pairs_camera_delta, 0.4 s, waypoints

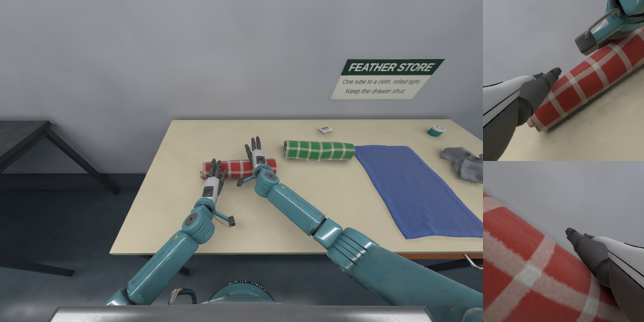R 54 1 738, -10 15 98, 6 -99 15, 29, tips 55 104 74, 26 143 97, 5 153 102. L -90 104 650, 10 14 99, 7 99 -15, 29, tips 54 -104 75, 27 -144 97, 4 -154 102. Base. Head 0 49. Camera 1372, 0 -66 -75

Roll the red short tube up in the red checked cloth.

R: position x=+0 y=+2 z=+1 rotation rx=+0.4 ry=-0.1 rz=-0.3 thumb thumb_x=+0 thumb_y=-1 thumb_z=+1 index index_x=+0 index_y=+0 index_z=+0 middle middle_x=-1 middle_y=-1 middle_z=+0 | L: position x=+0 y=+5 z=+5 rotation rx=-0.1 ry=+0.0 rz=+0.0 grip=+1 thumb thumb_x=+1 thumb_y=+0 thumb_z=+0 index index_x=+0 index_y=+0 index_z=+0 middle middle_x=+0 middle_y=+0 middle_z=+0 | base forward=+0 left=+0 turn_left=+0.0 | head pan=+0.5 tilt=-0.1
